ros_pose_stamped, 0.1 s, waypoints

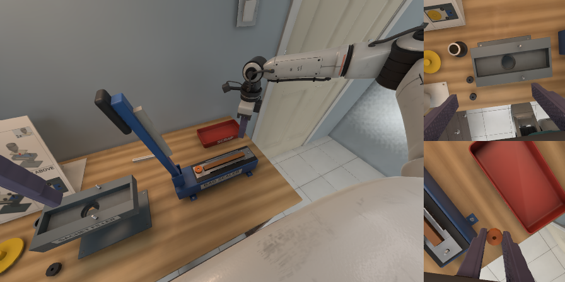R 496 -332 95, 0 0 -100, 71 -70 0, 27. L 340 250 271, 0 0 -100, 0 -100 0, 128. Base. Head -24 47. Camera 143 -32 517, 62 -28 -73, -41 -91 0
right_pose: {position: {x: 0.4959, y: -0.3318, z: 0.0948}, orientation: {x: 0.923, y: 0.385, z: -0.001, w: 0.001}}
right_gripper: {position: 0.0267}
left_pose: {position: {x: 0.3398, y: 0.2498, z: 0.2713}, orientation: {x: 1.000, y: 0.000, z: 0.000, w: 0.000}}
left_gripper: {position: 0.1280}
base: {forward: 0.0000, left: 0.0000, turn_left: 0.000}
head: {pan: -0.418, tilt: 0.822}

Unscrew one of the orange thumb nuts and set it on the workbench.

right_pose: {position: {x: 0.4976, y: -0.3324, z: 0.0877}, orientation: {x: 0.963, y: 0.269, z: 0.001, w: 0.001}}
right_gripper: {position: 0.0000}
left_pose: {position: {x: 0.3395, y: 0.2502, z: 0.2713}, orientation: {x: 1.000, y: 0.000, z: 0.000, w: 0.000}}
base: {forward: -0.0006, left: 0.0000, turn_left: 0.000}
head: {pan: -0.420, tilt: 0.820}
